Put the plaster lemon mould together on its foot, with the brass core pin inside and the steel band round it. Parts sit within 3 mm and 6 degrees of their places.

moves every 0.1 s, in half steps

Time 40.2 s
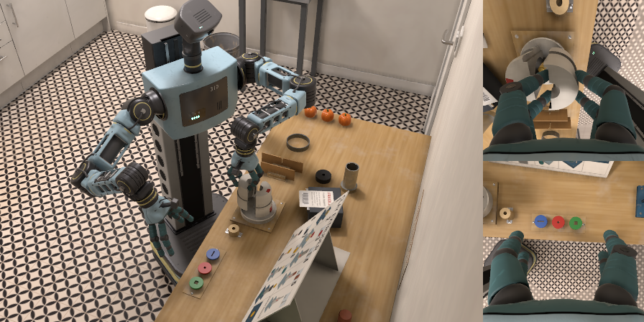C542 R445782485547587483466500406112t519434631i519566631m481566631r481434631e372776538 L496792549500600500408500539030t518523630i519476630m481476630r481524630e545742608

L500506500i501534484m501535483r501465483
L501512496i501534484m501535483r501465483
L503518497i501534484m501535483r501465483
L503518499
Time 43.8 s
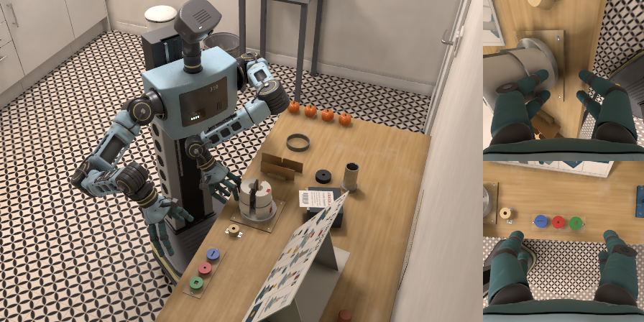C542 R445782485547587483466500406112t519434631i519566631m481566631r481434631e373776538 L484813554553582478425557532043t519530631i519471630m481471631r481529631e519739596

L532498489
L530500490i500499501
L522500493
L511498500m500499501
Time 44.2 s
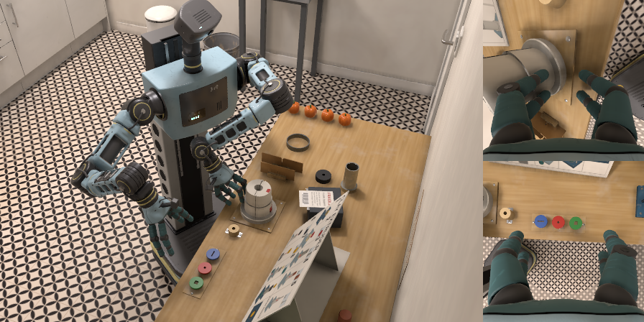C542 R445782485547587483466500406112t519434631i519566631m481566631r481434631e373776538 L489813552553582478425557532043t519530631i519471631m481471631r481529631e522738597

L496484505501500503500
L481468510502500505500i500498500
L466450517503500508500i500499500
L456438519503500510500
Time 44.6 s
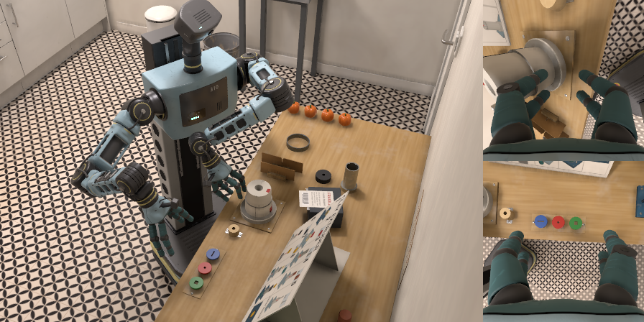C542 R445782485547587483466500406112t519434631i519566631m481566631r481434631e373776538 L485808554550584479423555533044t519530631i519470631m481470632r481529631e523737597

L458438520503500508500
L466448517502500507500
L480468512
L491484507501500503500
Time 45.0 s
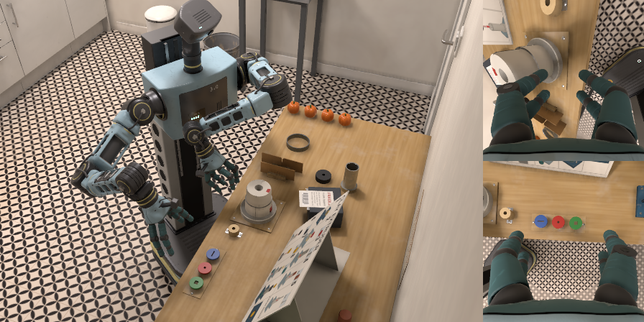C542 R445782485547587483466500406112t519434631i519566631m481566631r481434631e373776538 L480800556547586480421551534044t519530631i519470631m481470632r481529631e522734597

hold
hold
hold
B499500501
B494496509
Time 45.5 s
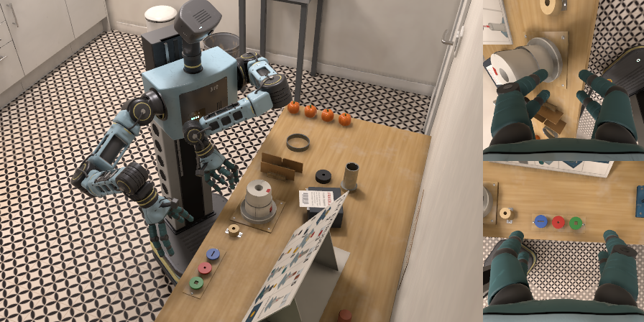C542 R445782485547587483466500406112t519434631i519566631m481566631r481434631e373776538 L480800556547586480421551534044t519530631i519470631m481470632r481529631e522734597

B484489525
B472481543
B462474556
B456469565
